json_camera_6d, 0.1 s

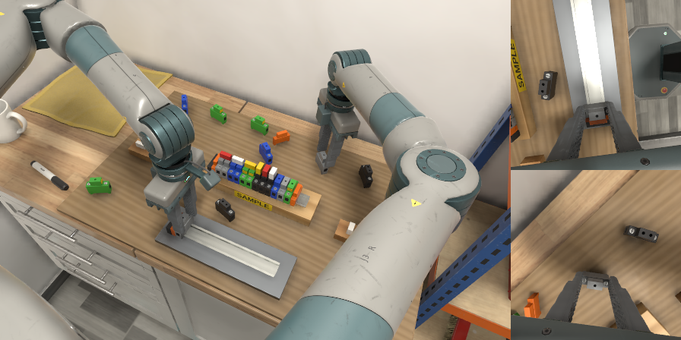R 181 -40 931, -3 64 77, 24 75 -61, 45. L -151 104 780, -4 64 77, -43 68 -59, 38. Base. Camera 748, 4 -64 -77
{"right": {"position": [0.181, -0.040, 0.931], "rotation": [0.970, -0.166, 0.180, 0.242, 0.752, -0.613], "gripper": 0.045}, "left": {"position": [-0.151, 0.104, 0.780], "rotation": [0.904, 0.348, -0.248, -0.426, 0.684, -0.592], "gripper": 0.038}, "base": [0.000, 0.000, 0.000]}

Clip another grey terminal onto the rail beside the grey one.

{"right": {"position": [0.181, -0.037, 0.935], "rotation": [0.970, -0.165, 0.180, 0.242, 0.751, -0.614], "gripper": 0.005}, "left": {"position": [-0.151, 0.085, 0.770], "rotation": [0.906, 0.345, -0.245, -0.422, 0.685, -0.594], "gripper": 0.044}, "base": [0.000, 0.000, 0.000]}
